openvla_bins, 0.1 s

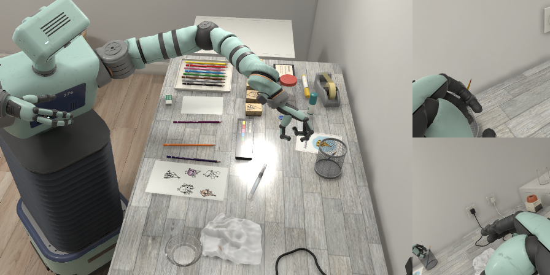R -341 -71 1045, 76 -10 64, 59 52 -62, 81, tips 13 -10 103, 18 89 104, 3 90 105. L 253 13 1272, -1 98 17, -98 -4 17, 14, tips 14 -20 90, 14 -58 92, 5 -36 63. Camera 1004, 0 -74 -67

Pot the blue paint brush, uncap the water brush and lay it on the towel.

128 128 128 128 128 128 255 128 128 128 128 128 128 128 128 128 119 134 130 140 134 131 46 128 128 128 128 128 128 128 128 128
